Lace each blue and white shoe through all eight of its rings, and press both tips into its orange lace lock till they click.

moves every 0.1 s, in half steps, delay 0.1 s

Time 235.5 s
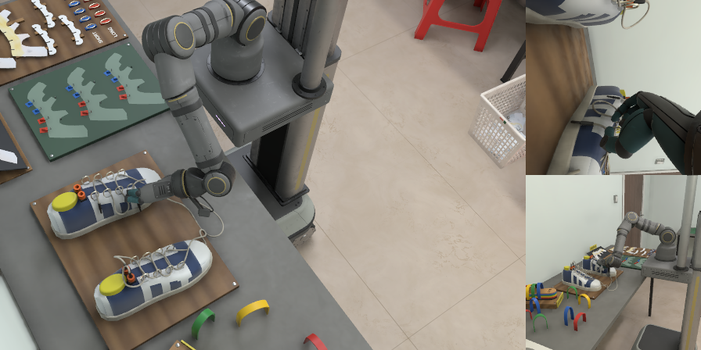C556 R453805436440569540423464448004t514527591i515552591m505536562e471725481

R508532484531496471500e491526496
R503528495520496481500
R493522506510498489500
R490516511
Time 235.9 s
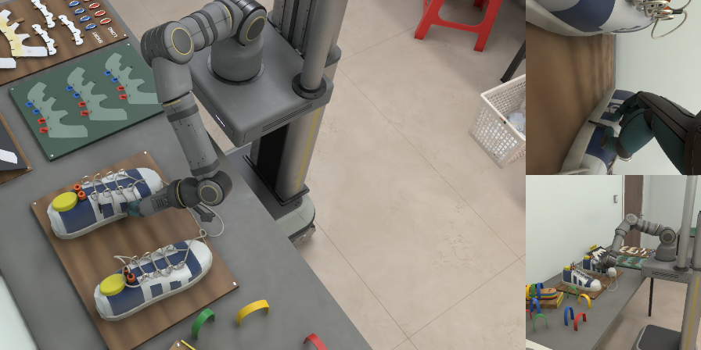C556 R455811434452569553420489441004t514527591i515552591m505536562e470729480

R490512511t500502500i500498500
Rt500504500i500495500
hold
Rt500504500i500495500
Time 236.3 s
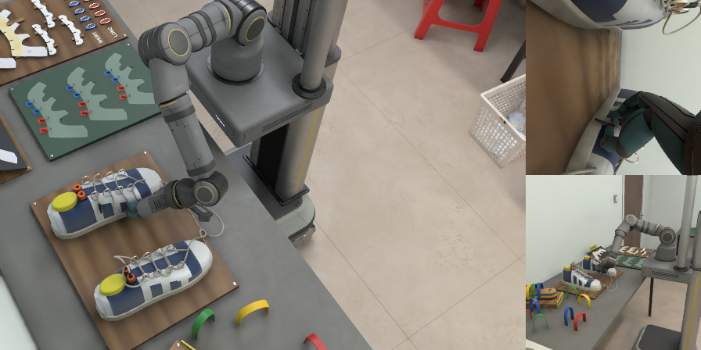C556 R453813435453570554420491441002t514528591i515550592m505536562e468730481

Rt500503500i501495500
Rt500503500i501495500
Rt500499499i500499499
Rt500502498i500498498
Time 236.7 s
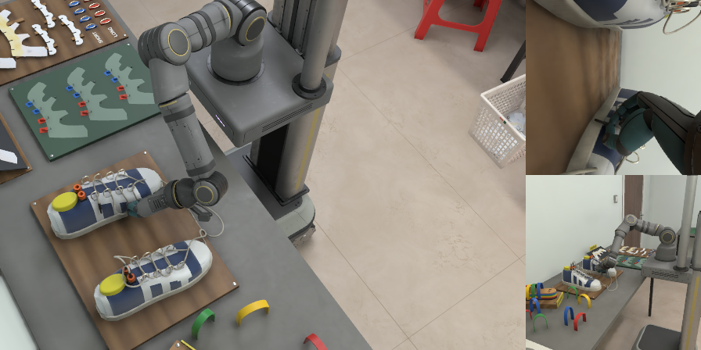C556 R453813435453570554420491441000t515531591i516545592m505536562e468730481

R499498502t500503497i500497497m500500498
R504488497t501504498i501496498m500500497
R505476494497500501500t501504498
R502464496483500503500t500503499i500497499m500500497
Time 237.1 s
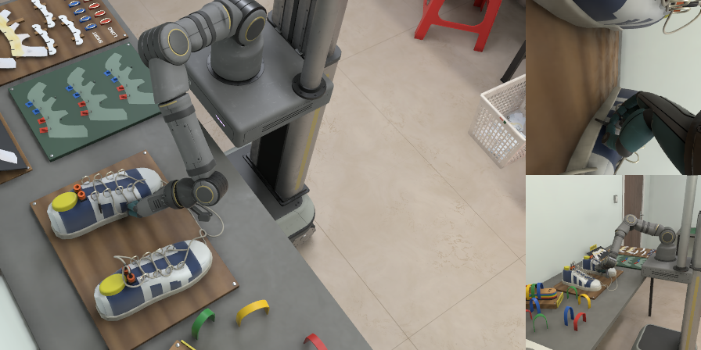C556 R453813435453570554420491441000t515531590i516545591m505536560e468730481

R496460505463498507500i500497499m500500497
R491456514442500510500
R491452515430506512500
R492446512431528505500m500501499
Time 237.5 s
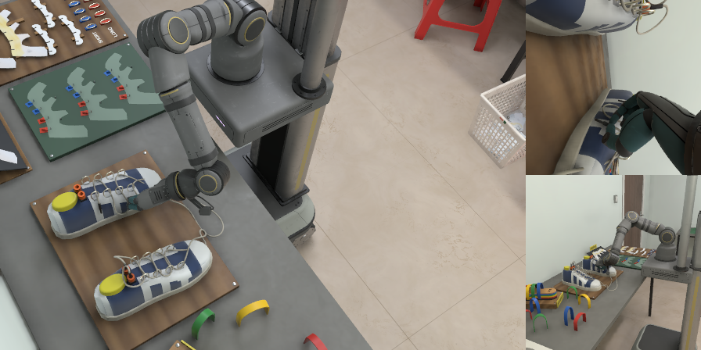C556 R453807435450576541421478443000t514531590i516545592m505536557e468723485

R496440505441548494500e488478530
R497436501448562484500
R496436498449568481500
R496442500450570479500
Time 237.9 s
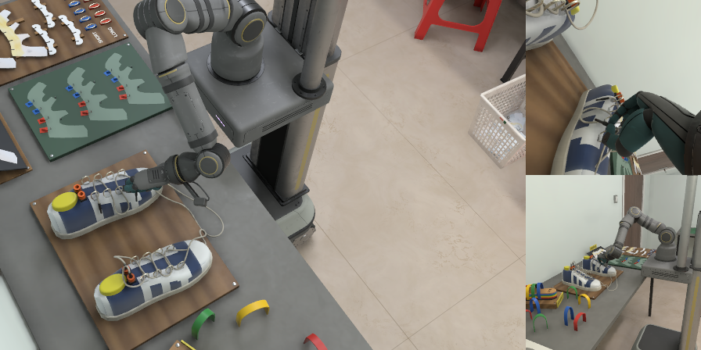C556 R453797435457588520411463474000t514531590i516545592m505537556e466718491

R496452500450570479500
R494464504458572482500
R491472505463576485500e504496497
R486480507469580486500e511494492
